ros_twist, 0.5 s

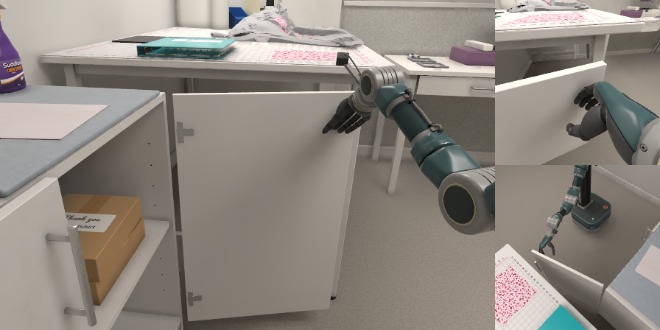R 347 -847 778, 56 -24 -79, -39 -92 0, 44, tips 15 17 125, 21 76 125, 4 76 126, -12 77 122, -27 79 110. Camera 456 111 1079, 11 -91 -41, -99 -12 2

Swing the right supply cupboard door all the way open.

twist: {linear: {x: 0.010, y: -0.060, z: 0.001}, angular: {x: -0.01, y: -0.01, z: 0.01}}
gripper: {position: 0.044}
thumb: {thumb_x: 0.000, thumb_y: 0.000, thumb_z: 0.000}
index: {index_x: 0.000, index_y: 0.000, index_z: 0.000}
middle: {middle_x: 0.000, middle_y: 0.000, middle_z: 0.000}
ring: {ring_x: 0.000, ring_y: 0.000, ring_z: 0.000}
little: {little_x: 0.000, little_y: 0.000, little_z: 0.000}
